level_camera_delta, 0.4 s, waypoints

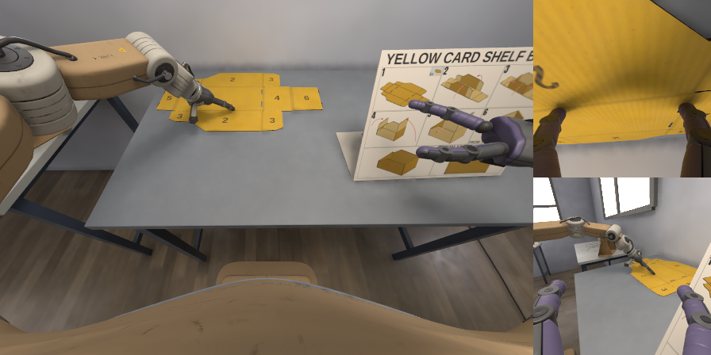R 253 205 233, -92 7 39, 39 13 91, 126, tips 0 -74 146, 0 74 147. L -200 422 583, 9 78 62, -99 -1 15, 126, tips 0 75 146, 0 -75 146. Base. Head 0 57. Camera 1237, 0 84 54, 100 0 0

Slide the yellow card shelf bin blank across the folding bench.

R500500500500500500500 L486501429495500501500t500501500i500502501 B500500500
